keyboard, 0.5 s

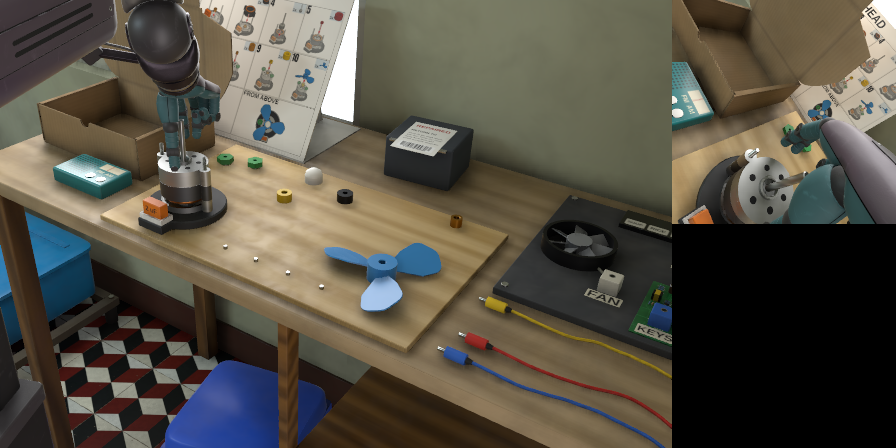R -210 467 994, 0 100 2, 5 -2 100, 90, tips 15 -6 124, 24 100 126, 6 100 125, -10 41 65, -21 39 59. Base. Camera 583, 2 51 86, 100 -3 0

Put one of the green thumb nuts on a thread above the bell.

> r44 ring 0 0 1
